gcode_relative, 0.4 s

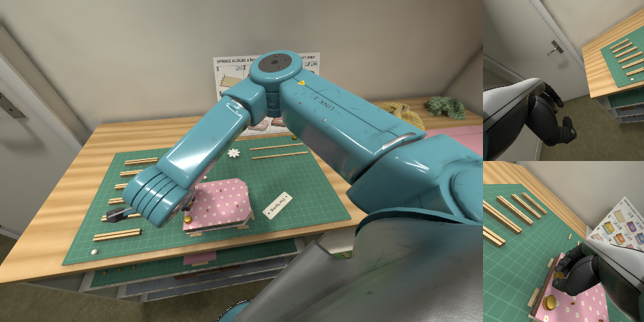R 435 -74 57, 0 2 -100, 83 -55 -1, 11, tips 15 32 124, 24 58 125, 6 58 125. L 362 417 307, 0 0 -100, -100 0 0, 13, tips 17 -27 107, 17 -67 108, 6 -44 74. Base. Head -37 47. Camera 162 -48 470, 54 -41 -73, -60 -80 0

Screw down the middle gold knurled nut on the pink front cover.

T1 G91 G1 X-0.6 Y0.6 Z0.6 A-0.1 B-0.3 C-10.2 S0.1
